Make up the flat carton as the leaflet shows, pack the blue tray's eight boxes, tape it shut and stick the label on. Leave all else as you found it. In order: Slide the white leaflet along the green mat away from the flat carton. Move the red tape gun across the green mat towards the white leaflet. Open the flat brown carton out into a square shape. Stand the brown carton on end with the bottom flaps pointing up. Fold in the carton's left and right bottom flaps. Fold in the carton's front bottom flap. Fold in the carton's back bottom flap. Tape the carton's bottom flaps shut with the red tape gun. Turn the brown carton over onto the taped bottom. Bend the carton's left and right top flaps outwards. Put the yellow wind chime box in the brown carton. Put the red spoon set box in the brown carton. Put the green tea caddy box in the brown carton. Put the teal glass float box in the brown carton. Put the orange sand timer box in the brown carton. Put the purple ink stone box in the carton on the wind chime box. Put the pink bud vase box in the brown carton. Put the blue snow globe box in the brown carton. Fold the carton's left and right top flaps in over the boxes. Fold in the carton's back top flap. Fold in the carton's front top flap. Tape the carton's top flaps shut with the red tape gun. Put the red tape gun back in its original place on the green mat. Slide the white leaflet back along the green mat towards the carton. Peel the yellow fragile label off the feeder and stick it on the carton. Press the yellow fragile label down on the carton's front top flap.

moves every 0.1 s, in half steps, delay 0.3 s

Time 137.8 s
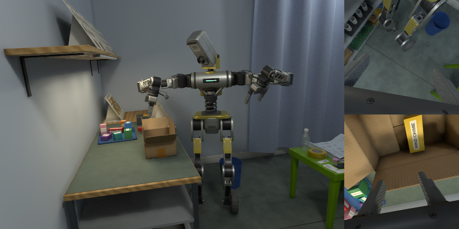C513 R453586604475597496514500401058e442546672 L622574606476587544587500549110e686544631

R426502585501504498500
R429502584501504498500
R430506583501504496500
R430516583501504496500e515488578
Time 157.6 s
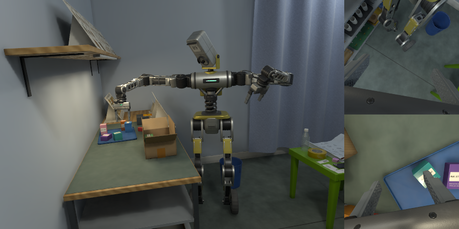C513 R402605641502599486401501487075e442539706 L622574606475587544587500549110e686544631

R482510511
hold
hold
R500532500500498500500
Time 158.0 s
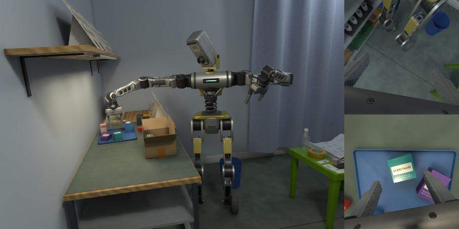C513 R389614649507599487413500452075e441542700 L622574606476587544587500549110e686544631

R500560500
R498566499
R498554499
R500544500
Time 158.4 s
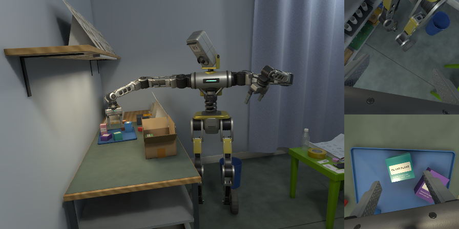C513 R389618650507599488413500451075e440544698 L622574606476587544587500549110e686544631

R500538500
R500522500
hold
hold
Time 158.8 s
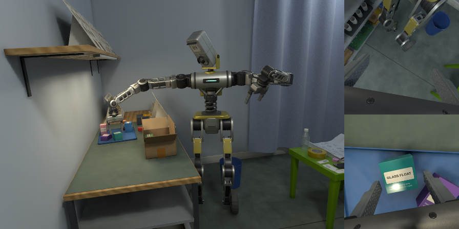C513 R389629649507599488413500451075e440547694 L622574606476587544587500549110e686544631

R500500500500500500477
R500500500
hold
R500500500500500500495
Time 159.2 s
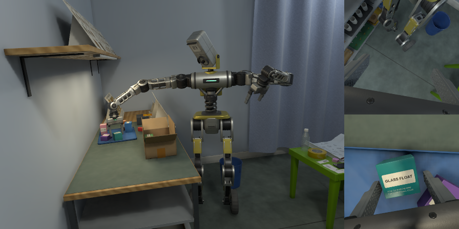C513 R389631649506599488413499451064e440547693 L622574606476587544587500549110e686544631

R500492500
R500454500
R500412500
R503392500
R508394496500498500500
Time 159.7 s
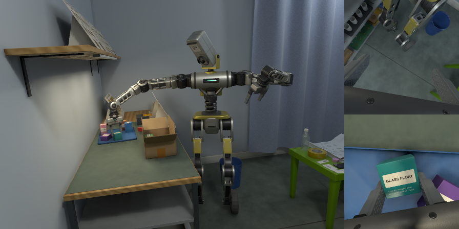C513 R389630649507599488413500451055e440546695 L622574606476587544587500549110e686544631

R528408486501488498500
R553424474501476498500
R573436464500468500500
R581442460500464500500
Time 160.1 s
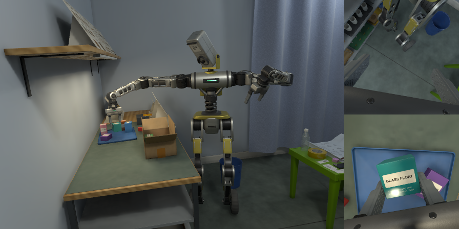C513 R390608649506599488414499449055e441540703 L622574606476587544587500549110e686544631

R583444457500462497500
R585446455500462497500
R586446456498462499500
R585446458500464500500
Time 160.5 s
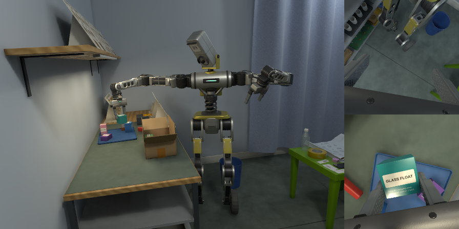C513 R406594642509599490428499430055e442538706 L622574606476587544587500549110e686544631

R586452456501464498500
R587464455501462498500
R593480454498462499500
R596492453498464499500
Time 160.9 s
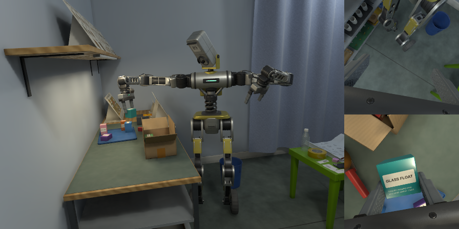C513 R424583633511599493450499414055e441539703 L622574606476587544587500549110e686544631

R597500452501464498500
R596502449501462498500e494514436
R598502450500462500500e499510433 Le503496500
R597502452498462499500e503510428
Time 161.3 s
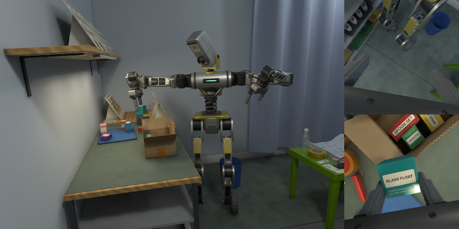C513 R444579623513599496475500403055e440542693 L622574606476587544587500549110e686544631

R597502452500464500500e508512421
R590502454501466498500
R557500472500478500500
R521500491
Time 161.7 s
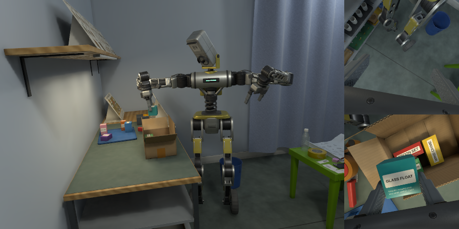C513 R465579613513599500503500400055e441545678 L622574606476587544587500549110e686544631

R500500500498500499500
R497500500
R500506500
R504542505
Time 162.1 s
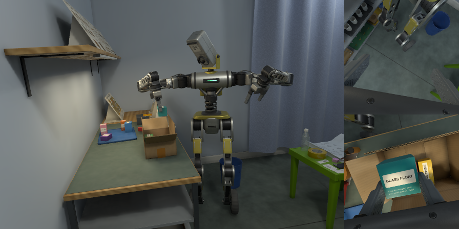C513 R475580608513599502516500401055e442546671 L622574606476587544587500549110e686544631

R507584510
R508604513
R509606514
R509600511
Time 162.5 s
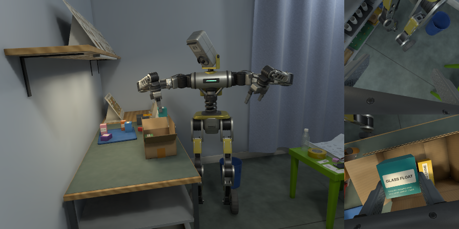C513 R475586609513599502516500401055e442548674 L622574606476587544587500549110e686544631

R505596506
R502590504
R502584501
R500570500
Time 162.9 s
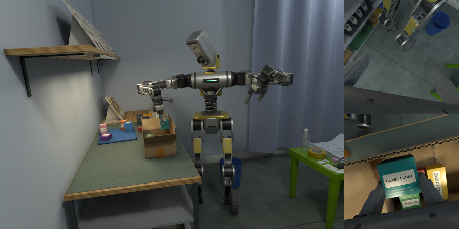C513 R477608611513599502516500401055e442552677 L622574606476587544587500549110e686544631

R500558500
R500544500
R500532500500498500510
R498516499500500500506
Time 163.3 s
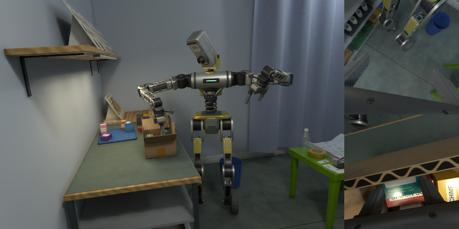C513 R477625612513599502516500401055e443557676 L622574606476587544587500549110e686544631

hold
hold
R502492501
R502452501
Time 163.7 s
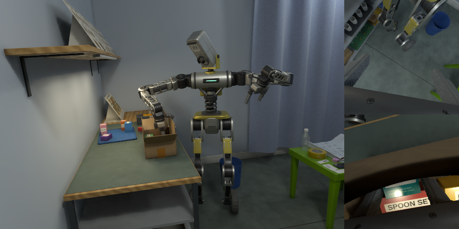C513 R477631611513599502516500401061e443558675 L622574606476587544587500549110e686544631

R498410499e493464507
R496388495
R493386493
R490388490
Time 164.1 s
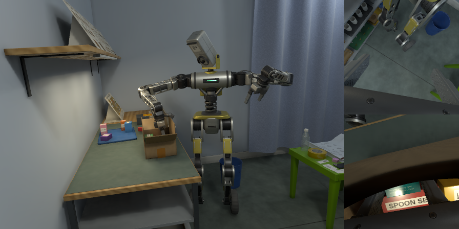C513 R477624611513599502516500401061e442555676 L622574606476587544587500549110e686544631

R488392489
R483404500500504500500
R471422516500510500500
R454454546500520500500
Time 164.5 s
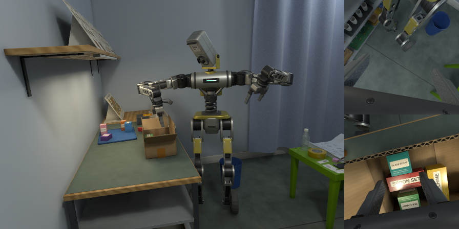C513 R476600610513599502516500401061e442549675 L622574606476587544587500549110e686544631

R438484571501530498500
R429498587501534498500
R428500589500534500500
R431504588500534500500
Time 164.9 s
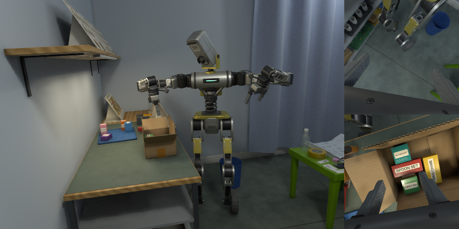C513 R468586616513599500506500400061e440544687 L622574606476587544587500549110e686544631

R431508588500536500500e526468603
R429514587502536501500e531476594
R430520585502534501500
R430524585500534500500
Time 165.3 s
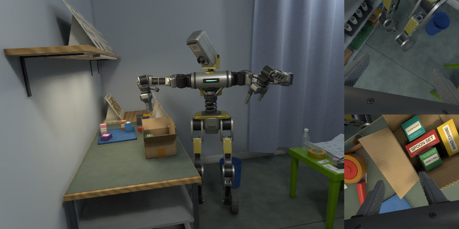C513 R453587634514599497480500402061e443537711 L622574606475587544587500549110e686544631

R430526585500534500500
R430524585500536500500
R430524585500536500500
R429524587502534501500
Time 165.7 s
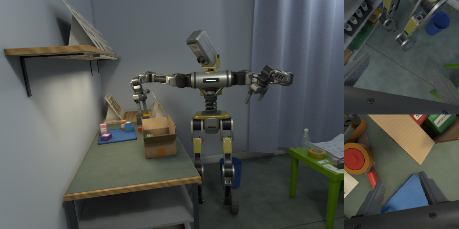C513 R438591653512599493455500411061e451532727 L622574606476587544587500549110e686544631

R429524587502534501500
R430524585500536500500
R430524585500536500500
R430524585502534501500
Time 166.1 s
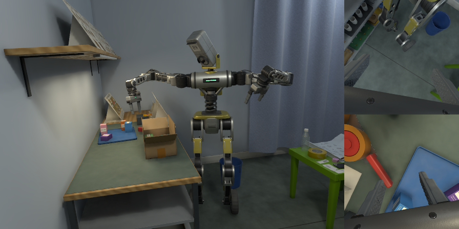C513 R423596671510599491434500425061e457530736 L622574606476587544587500549110e686544631

R430524585502534501500e506518509
R430524585500534500500e499520502
R430526585500534500500
R430526585502536501500
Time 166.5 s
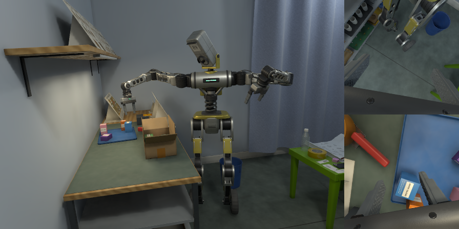C513 R407601689508599488417500445061e459532739 L622574606475587544587500549110e686544631

R435522579502534501500
R460514552502520501500
hold
hold
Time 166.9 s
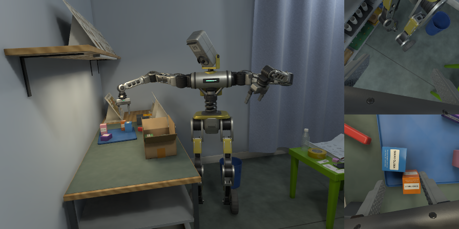C513 R393607707505599487405500468061e456536736 L622574606475587544587500549110e686544631

hold
R498530499499504502500
R497560500500508500500
R498566499500508500500
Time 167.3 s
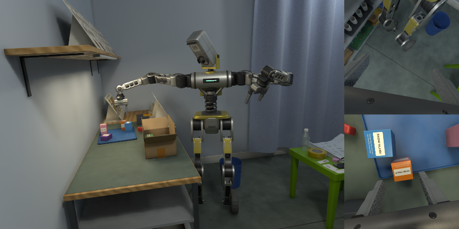C513 R389608711504599487404500473061e455537735 L622574606476587544587500549110e686544631

R498554499
R500544500500502500500
R500536500
R500522500
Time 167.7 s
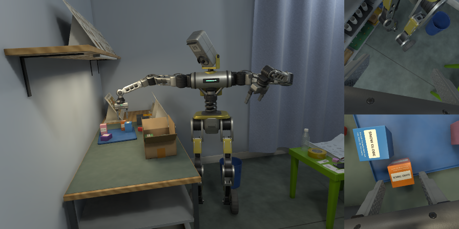C513 R389619711503599486402500478061e454542733 L622574606476587544587500549110e686544631

hold
hold
R500498500500500500479
hold
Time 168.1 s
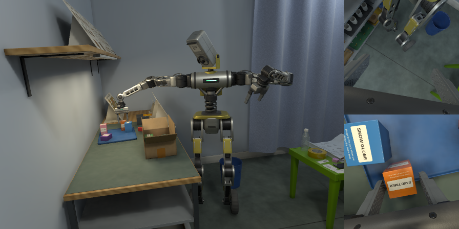C513 R389625711503599486402500478061e453545732 L622574606476587544587500549110e686544631

R500500500
hold
R500492500
R500454500500500500495
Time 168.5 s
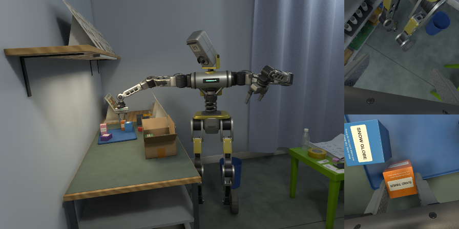C513 R389625711503599486402500478043e453545732 L622574606476587544587500549110e686544631

R500414500
R504392498
R509396491
R522418469500490500500
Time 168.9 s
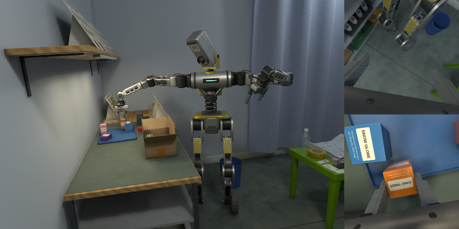C513 R389616711503599486402500478043e455540734 L622574606476587544587500549110e686544631

R541442443500478500500
R554458426498472499500
R560466417498470499500
R563470413498468499500
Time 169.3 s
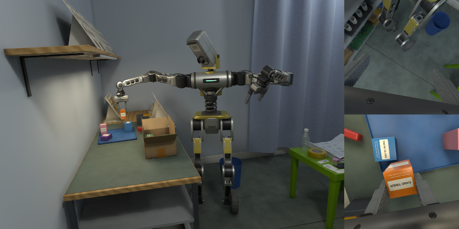C513 R394598705503599487404499471043e458532738 L622574606476587544587500549110e686544631

R565470414500468500500
R564470415500468500500
R564470415498468499500
R563472413500468497500
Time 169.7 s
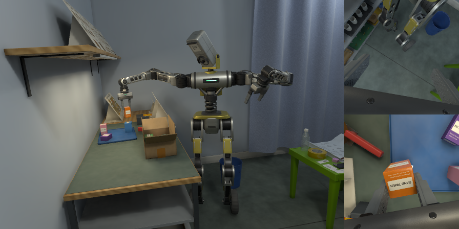C513 R407591687506599488413499450043e460528739 L622574606476587544587500549110e686544631

R563472413501468498500
R563470413500468500500
R562470414498468499500
R564470415498468499500
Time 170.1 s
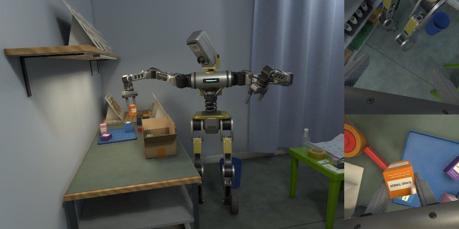C513 R421585669509599490428500431043e456527734 L622574606476587544587500549110e686544631

R564470415500468500500
R562470414500468500500
R562472414498468499500
R562476414498468499500
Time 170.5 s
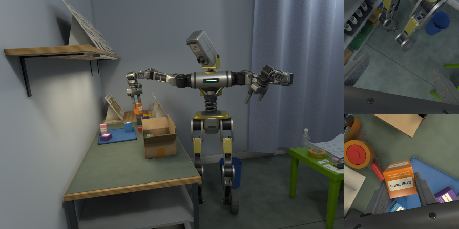C513 R435578651511599493446500416043e450529724 L622574606476587544587500549110e686544631

R565482414500468500500
R565492411500468500500
R565498411500468500500
R565500411500470500500
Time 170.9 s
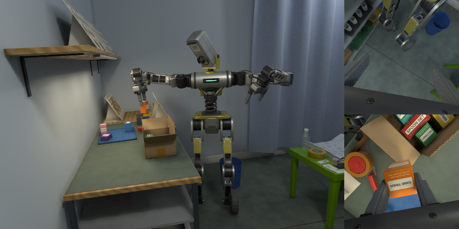C513 R448573633512599495467500405043e442537706 L622574606476587544587500549110e686544631

R566502412500468500500
R566502412498468499500e516528386
R565504411498468499500e524510392
R565502411500468500500e530488398
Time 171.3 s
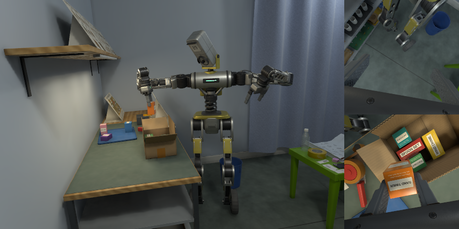C513 R462573615513599499490500400043e441547680 L622574606476587544587500549110e686544631

R563502417500470500500e531474414
R538500448497482500500e520482452
R513500482e507494483
Re499498502
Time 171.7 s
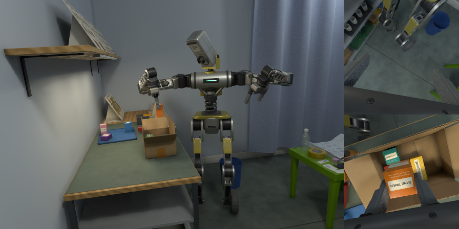C513 R476574596513599503514501401043e447546658 L622574606476587544587500549110e686544631

hold
hold
hold
hold
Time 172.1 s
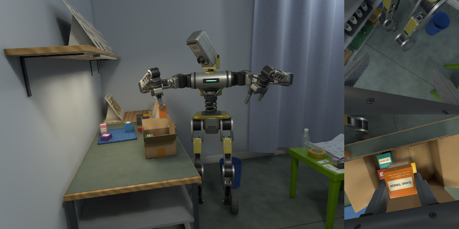C513 R478574594513599502516499401043e448545657 L622574606476587544587500549110e686544631

R499500502
R499500502
R499500502
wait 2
R504544501
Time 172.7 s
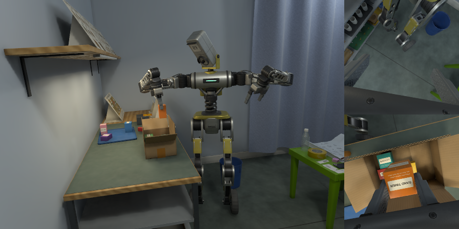C513 R478574594513599502516499401043e448545657 L622574606476587544587500549110e686544631

R509588501
R510610503
R512606501
R510602503
R506598502500500500500
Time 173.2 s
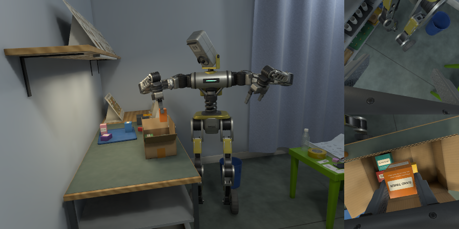C513 R479586594513599502516500401043e447550659 L622574606476587544587500549110e686544631

R502592501
R502586501
R500572500e504514498
R500558500e504512498
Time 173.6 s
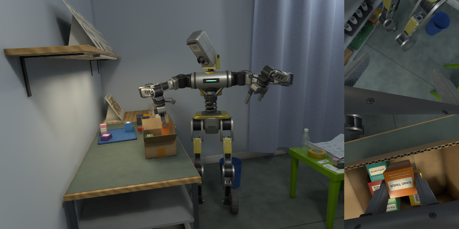C513 R481607595513599502516500401043e447557661 L622574606476587544587500549110e686544631

R500542497
R500534500500500500510
R500518500500500500506
R500498500
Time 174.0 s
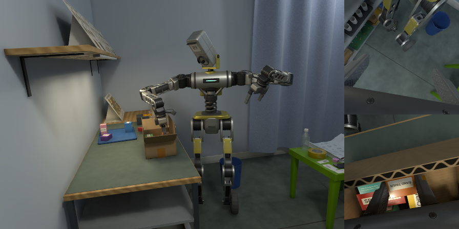C513 R481622595513599502516500401043e448561661 L622574606476587544587500549110e686544631

R500454500
R497412500
R494390498
R491388499
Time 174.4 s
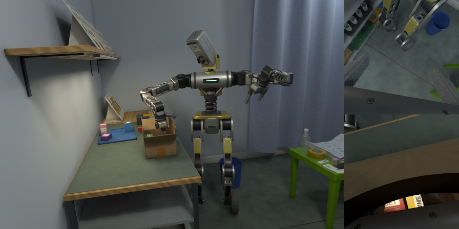C513 R481624595513599502516500401049e448560661 L622574606476587544587500549110e686544631

R487388498
R482396501500500500507
R464422516500502503500
R440452531501506508516
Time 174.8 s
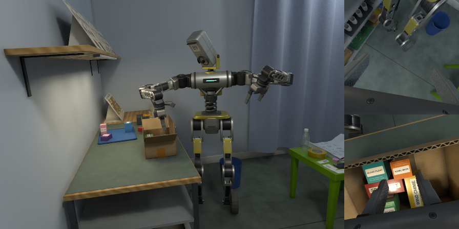C513 R479601594513599502516499401049e447553661 L622574606476587544587500549110e686544631

R419478543499508512500e480476552
R406492551499508514511
R400500556499510514500
R399502558499510514511
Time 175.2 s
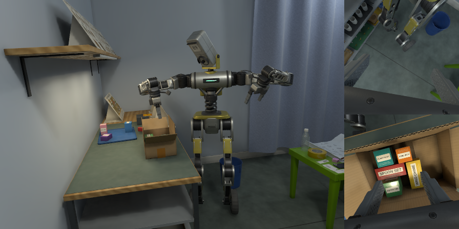C513 R470586599510600501513500401067e444548667 L622574606476587544587500549110e686544631

R400500556499508514500
R402500557499508514509
R403504555499510514500
R403512555499510514500
